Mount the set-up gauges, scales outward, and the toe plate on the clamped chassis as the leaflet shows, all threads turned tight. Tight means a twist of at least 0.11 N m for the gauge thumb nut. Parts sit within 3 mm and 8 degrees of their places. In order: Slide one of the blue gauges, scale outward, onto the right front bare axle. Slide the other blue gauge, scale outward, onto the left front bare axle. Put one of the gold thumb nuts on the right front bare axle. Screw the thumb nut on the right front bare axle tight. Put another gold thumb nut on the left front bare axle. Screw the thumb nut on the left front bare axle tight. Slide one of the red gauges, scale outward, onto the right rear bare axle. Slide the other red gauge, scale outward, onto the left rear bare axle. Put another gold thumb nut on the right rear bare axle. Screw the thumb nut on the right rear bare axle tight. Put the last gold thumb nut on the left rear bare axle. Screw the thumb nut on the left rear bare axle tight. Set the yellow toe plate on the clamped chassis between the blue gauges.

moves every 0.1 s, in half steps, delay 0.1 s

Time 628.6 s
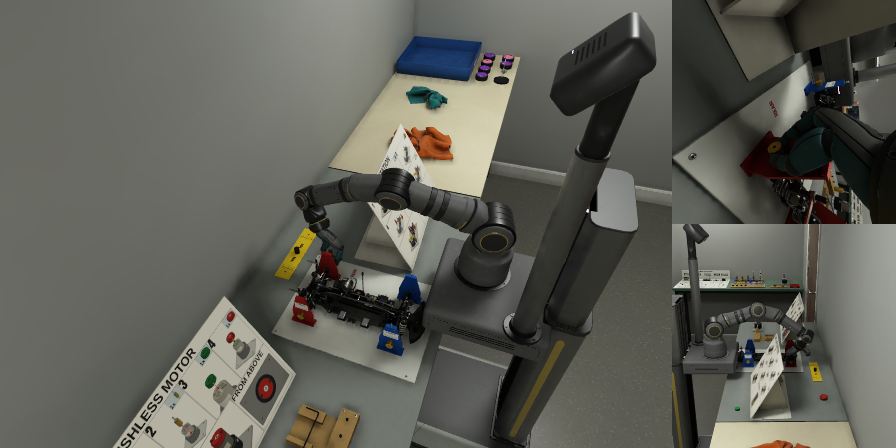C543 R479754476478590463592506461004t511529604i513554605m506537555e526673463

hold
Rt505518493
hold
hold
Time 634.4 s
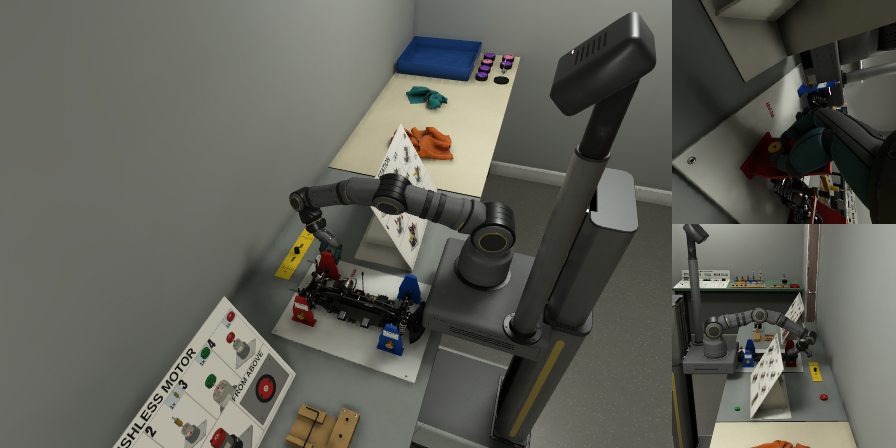C543 R479754476484591461592500461004t511529603i513554606m506537555e524681467

Rt501498500i501501500
R499502498499500498500t501497501i501501500
Rt501497501i501501500
R500500500t500494500i501505499m500500501
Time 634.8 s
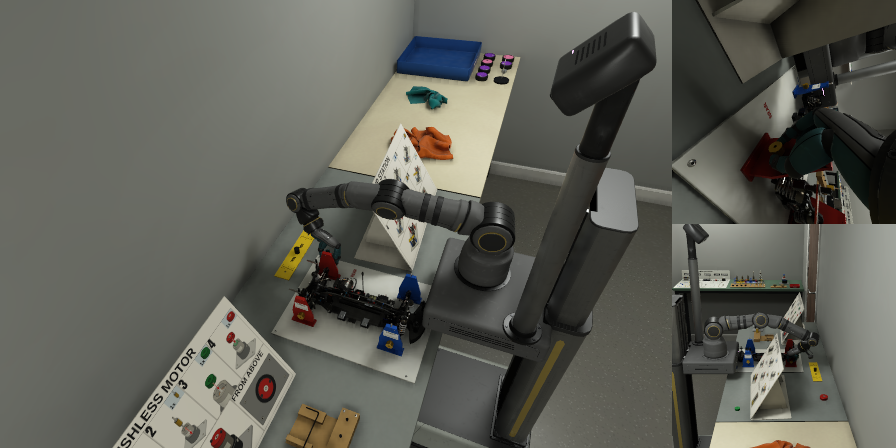C543 R479754476488590459592495461007t511527603i514556606m506537556e524686469

Rt500492500i499505499m500500504
Rt501491500i499503499m500500505
Rt501493501i499500500m500500504
R503498501501500502500t500499501i499499500m500500503
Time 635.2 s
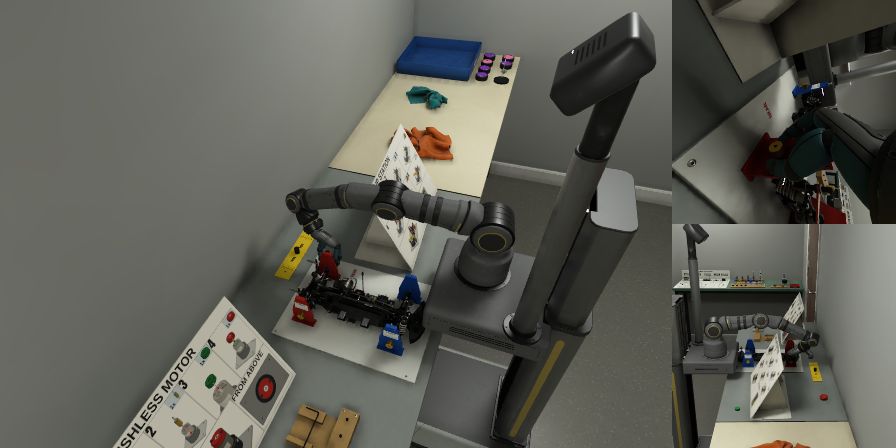C543 R479754476488590459592494461017t512519604i514561605m506536559e524686469

R504498500504500509500
R506498499508500523500
R508498498516500539500t500502500
R513498498524500555500t500501500
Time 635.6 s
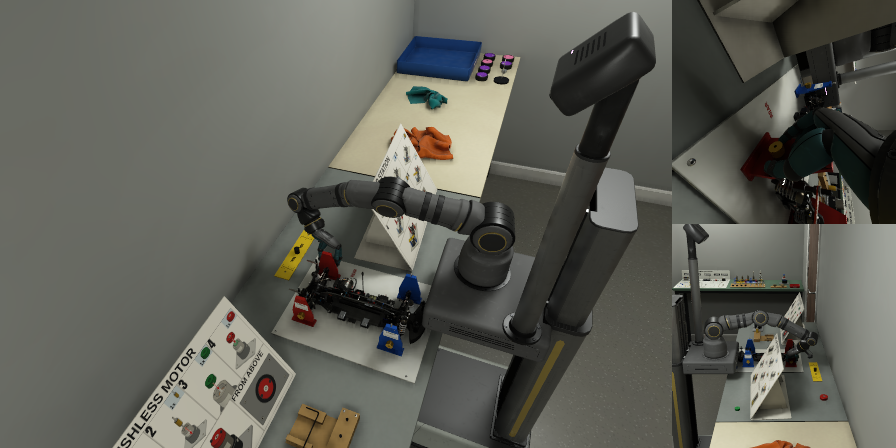C543 R479754476483590461592500461018t513518605i513560605m506536562e524681467

R512500497529500566500
R514502496529500570500t500503500i500498500e560382454
R510504498526500561500t500505500i500495500
R508504498521500545500t500505500
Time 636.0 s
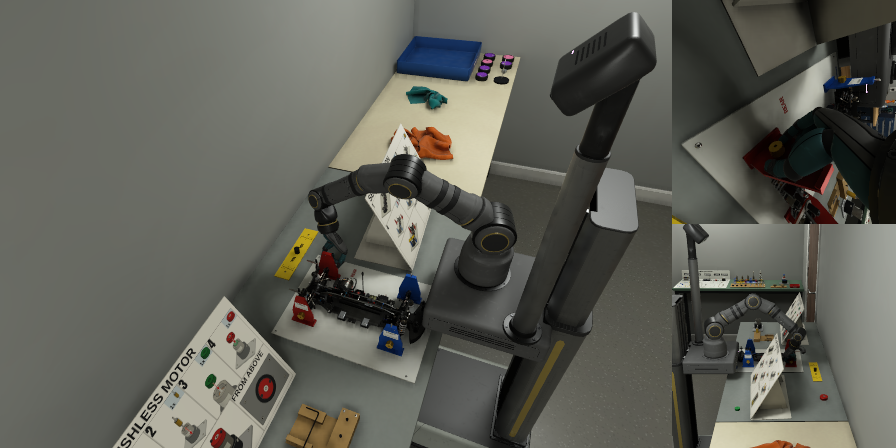C543 R479754476445580476582545465015t513520605i513559605m506536562e535654457

R504504500513500527500t500505500i500495500
Rt500504500i500495500
Rt499505500i500497500
Rt500503500i500500499
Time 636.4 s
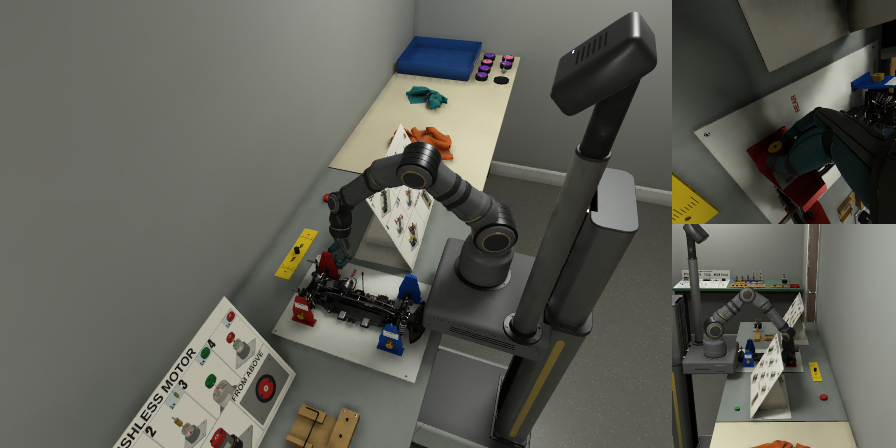C543 R480754476433572481573561469008t513525605i513554606m506536562e538650456

Rt500508497i501490497m500500499
Rt502516494i503482494m500500497
Rt502522491i504476491
R499498503499500498500m500500497
R499498503494500487500m500500497
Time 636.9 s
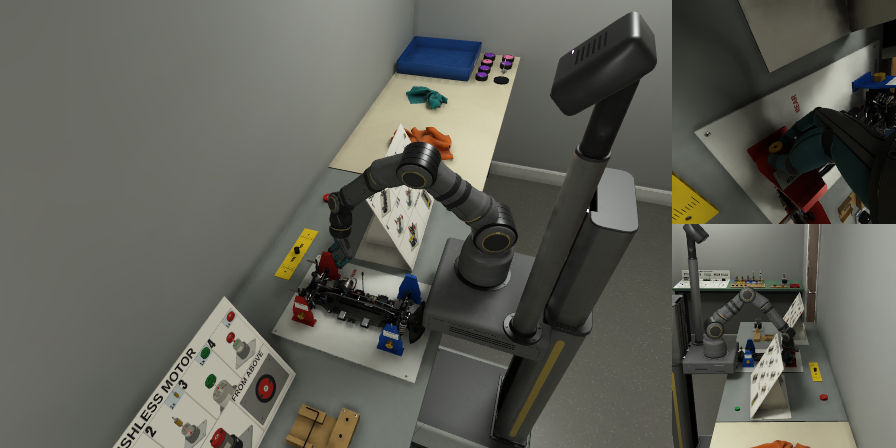C543 R480754475433572481573560469005t513527604i514553605m506536560e538651456

R498496505489500472500
R496496506480500452500m500500497
R494496507475500437500
R493496508471500430500
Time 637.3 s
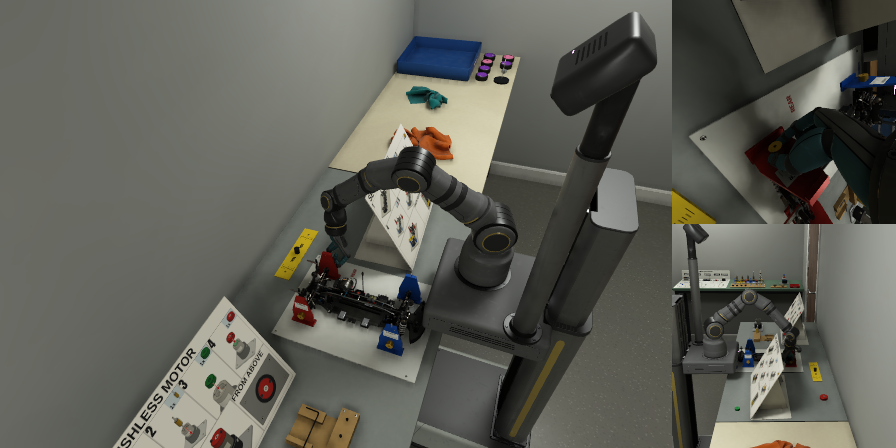C543 R479754476444579477581547466005t513528604i516553606m506537557e534655457

R492496506472500431500t503520492i501476489m500500498
R493498503478500444500
R495500503484498461500
R496500502490498478500t506518493m500501499
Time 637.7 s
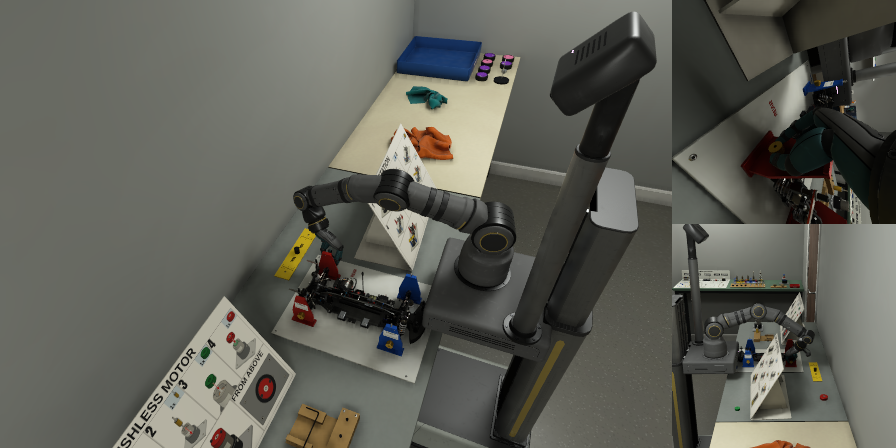C543 R479754476482591462592502461004t511529603i516554606m506537554e524681467

hold
hold
hold
Rt507518493
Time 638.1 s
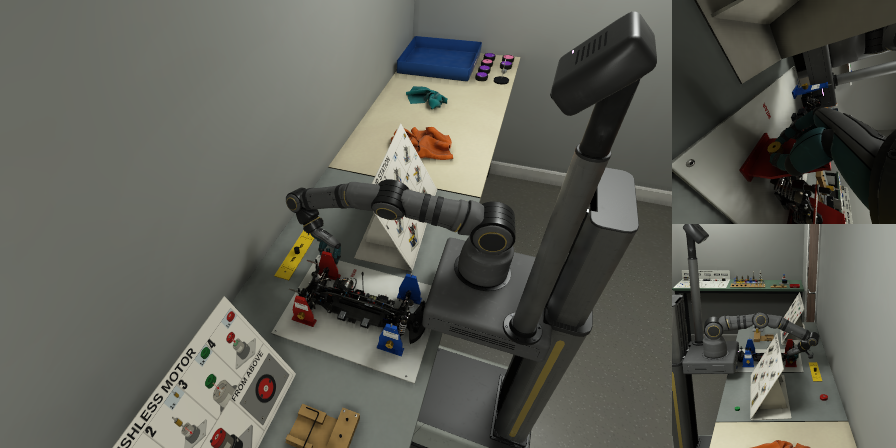C543 R479754476488590459592495461004t512529603i515554606m506538553e524686468

Rt505514495i500480492
Rt502505499i500493498
Rt500499500i501500500
Rt500499500i501501500
Rt501498500i501501500
Rt500498500i500502500
Rt500494500i500505499m500500501
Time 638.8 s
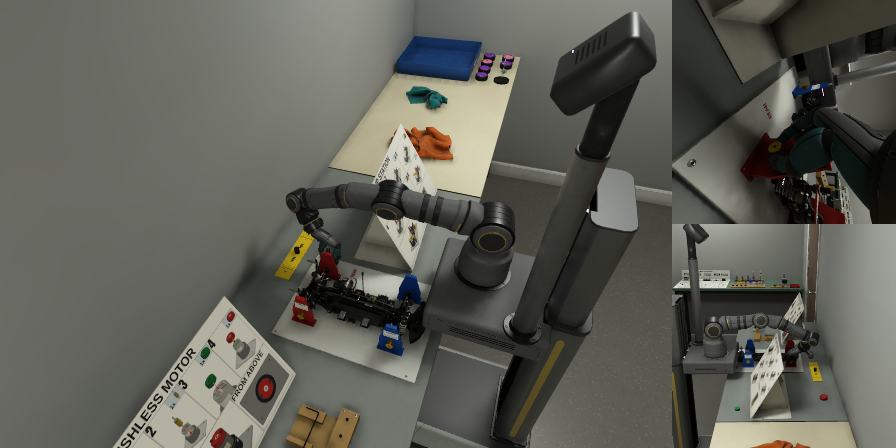C543 R479754476488590459592495462008t512527604i516556606m506538553e524686469

Rt501492500i499505499m500499505
Rt501491501i498502500m500499506
Ri497500500m500499506
R502500499501500502500t501499501m500500504
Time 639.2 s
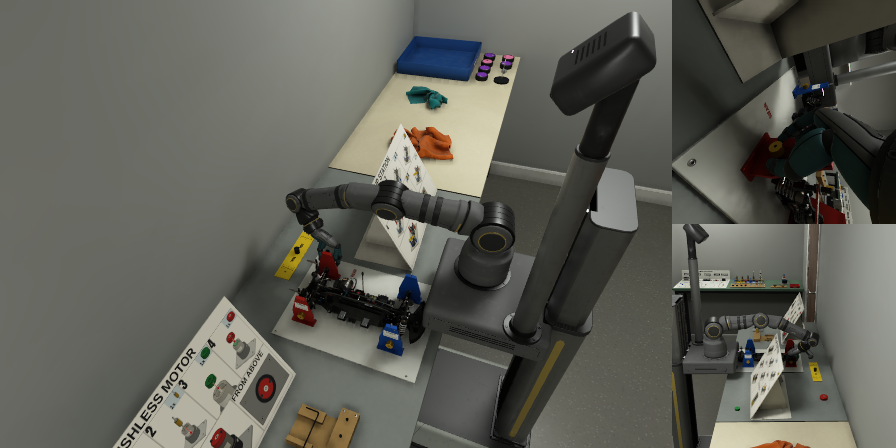C543 R479754476488590459592495462017t512520604i515561606m506536557e524686468

R504500500504500509500t500501500m500500503
R506498499509500520500
R509498500516500539500
R512498497521500554500
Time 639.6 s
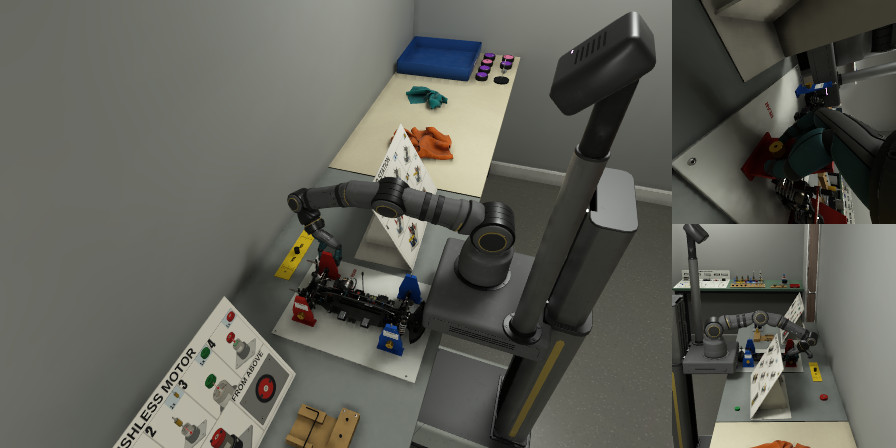C543 R479754476481590462592503461017t513519604i513560606m506536562e525676465

R514500496527500567500
R514502496531500570500t500502500i500496500
R510502498527502562500t500504500i500494500
R506504499521500545500t500504500i500494500
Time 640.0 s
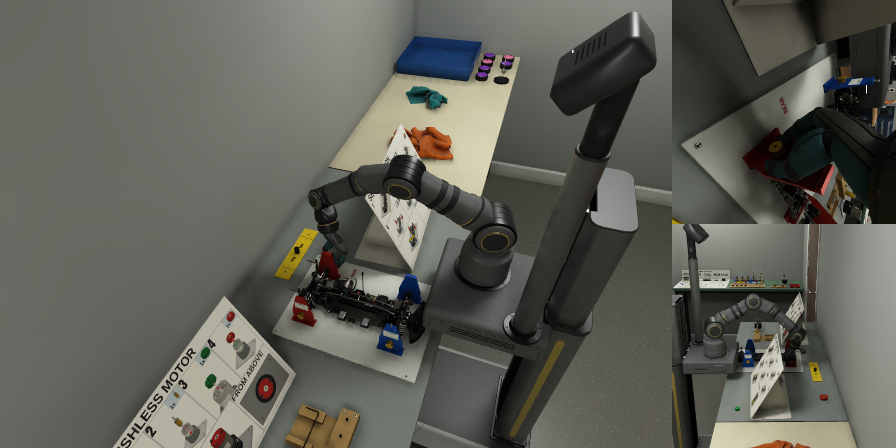C543 R479754476450583474584540464016t513519604i513559606m506536562e532658459

R504502500513500527500t500504500i500494500
R501502502t500504500i500499499
Rt500504500i500500499
Rt500504500
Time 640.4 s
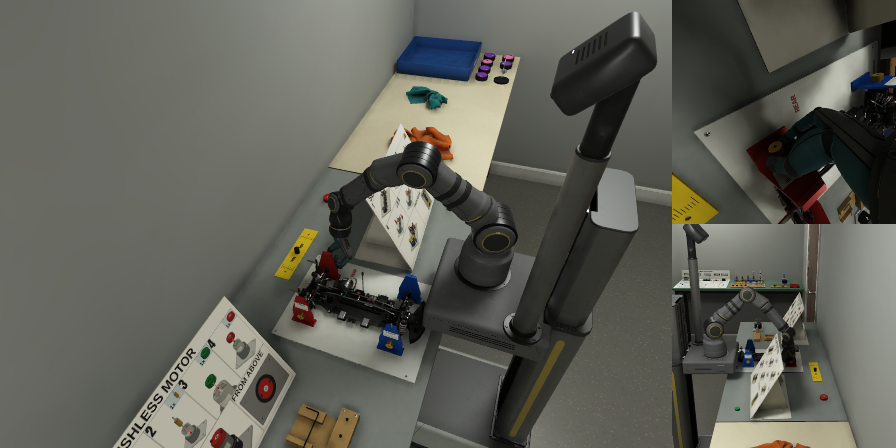C543 R480754476433572481573560469009t513524604i513555606m506536562e538650457

Rt500504500
Rt499500500
Rt500507498i501491498m500500499
Rt502516494i503483494m500500497
Rt503522491i504478492
R501500502499500498500m500500497
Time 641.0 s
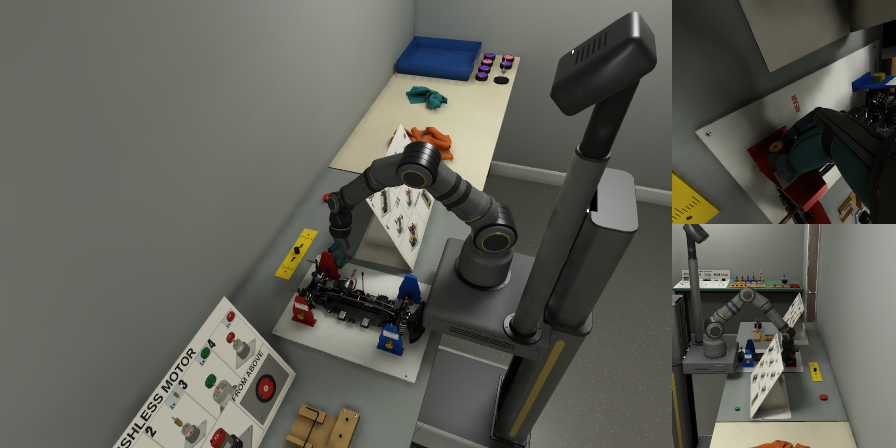C543 R479754476433572481573560469004t513528604i515554605m506536560e538651457

R502498504494500487500m500500497
R501498506489500472500
R497496508480500452500i499479491m500500497
R494496507475500437500
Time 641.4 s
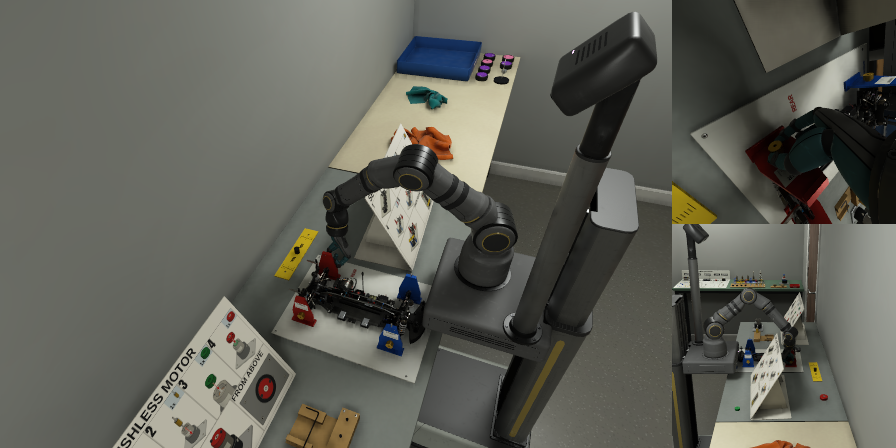C543 R479754475440577478579551467004t514528604i518553605m506536557e536653457

R494496507471500430500
R494496507474500431500t503520492m500500498
R494498507478500444500
R496498506483498459500t503515495i496480491
